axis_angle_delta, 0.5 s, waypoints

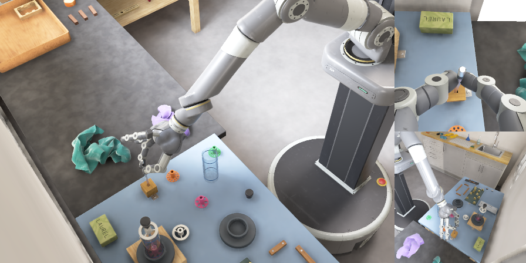R 824 -215 994, 68 -16 -71, -17 -98 6, 0, tips 0 -14 175, 30 114 166, 0 9 177, -30 114 166. Base. Camera 1152 559 2192, -35 -51 -79, -77 63 -6

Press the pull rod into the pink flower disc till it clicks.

position: -0.1 0.0 2.2; gripper: 0.0; thumb: 0.0 2.4 -1.3; index: 0.0 -0.9 0.6; middle: 0.0 -3.8 -2.4; ring: 0.0 -0.9 0.6
base: 0.0 0.0 0.0
